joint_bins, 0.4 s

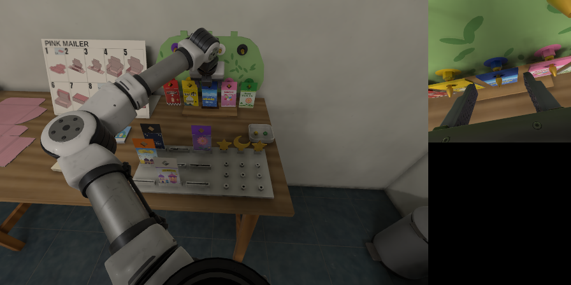R joints -50 102 79 89 103 72 139, 915 41 909, 61 -1 -79, -2 -100 0, 69. Torso joints 446. Base. Camera 252 2 1242, 72 2 -69, 3 -100 0

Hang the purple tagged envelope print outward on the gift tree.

91 133 108 185 116 144 106 161 127 128 128 128
